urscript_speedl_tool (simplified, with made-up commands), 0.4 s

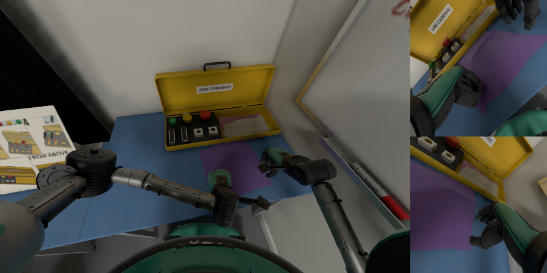R 241 495 236, 0 100 0, 5 1 100, 46, tips 15 17 125, 21 78 125, 4 77 125, -13 78 122, -27 80 109. L 66 543 175, 0 100 2, -6 2 -100, 0, tips 17 -47 117, 21 -56 121, 4 -51 122, -13 -60 121, -27 -62 109. Base. Head 0 46. Camera 1314, 0 79 62, 100 0 0

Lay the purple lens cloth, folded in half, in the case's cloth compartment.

right: speedl(in_tool([0.000, 0.000, 0.000, 0.00, 0.00, 0.00]), a=5)
right: rq_move(134)
right: set_thumb([0.000, 0.000, 0.000])
right: set_index([0.000, 0.000, 0.000])
right: set_middle([0.000, 0.000, 0.000])
right: set_ring([0.000, 0.000, 0.000])
right: set_little([0.000, 0.000, 0.000])
left: speedl(in_tool([0.000, 0.000, 0.000, 0.00, 0.00, 0.00]), a=5)
left: rq_move(236)
left: set_thumb([-0.008, 0.038, 0.021])
left: set_index([0.000, -0.018, 0.011])
left: set_middle([0.000, -0.024, 0.007])
left: set_ring([0.000, 0.014, 0.000])
left: set_little([0.000, 0.008, 0.000])
set_base([0.000, 0.000, 0.000])
set_head([0.00, 0.00])
